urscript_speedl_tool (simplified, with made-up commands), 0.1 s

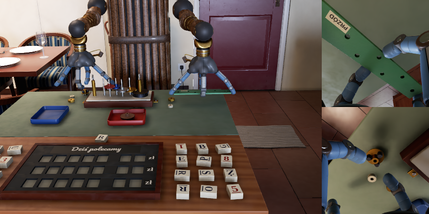R -393 532 1621, 0 100 0, -9 0 -100, 48, tips 0 -34 162, 146 0 158, 0 34 163, -140 0 163. L 171 533 1464, 0 100 0, 5 0 100, 35, tips 0 30 163, 139 0 164, 0 -25 162, -137 0 164. Base. Camera 1337, -1 37 93, 100 3 0

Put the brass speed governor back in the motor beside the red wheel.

right: speedl(in_tool([-0.004, 0.003, 0.083, 0.00, 0.00, 0.00]), a=5)
right: rq_move(192)
right: set_thumb([0.000, 0.000, 0.000])
right: set_index([0.000, 0.000, 0.000])
right: set_middle([0.000, 0.000, 0.000])
right: set_ring([0.010, 0.000, 0.009])
left: speedl(in_tool([0.000, 0.000, 0.000, 0.00, 0.00, 0.00]), a=5)
left: rq_move(228)
left: set_thumb([0.000, 0.000, 0.000])
left: set_index([0.000, 0.000, 0.000])
left: set_middle([0.000, 0.000, 0.000])
left: set_ring([0.000, 0.000, 0.000])
set_base([0.000, 0.000, 0.00])
